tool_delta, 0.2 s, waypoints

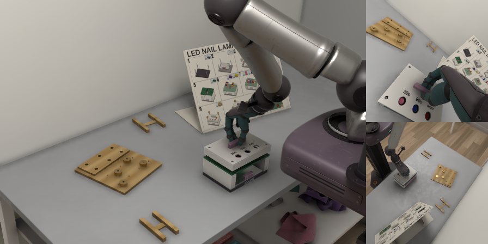R 188 769 1266, 2 100 -2, -67 3 74, 9, tips 14 32 125, 24 56 125, 6 56 125, -10 43 56, -22 42 50. Base. Camera 891, 2 49 87, 100 -3 0

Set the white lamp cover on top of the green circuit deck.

R500500501499501502491t501521493i499494498m499487493r500500500l501499501 B500500500
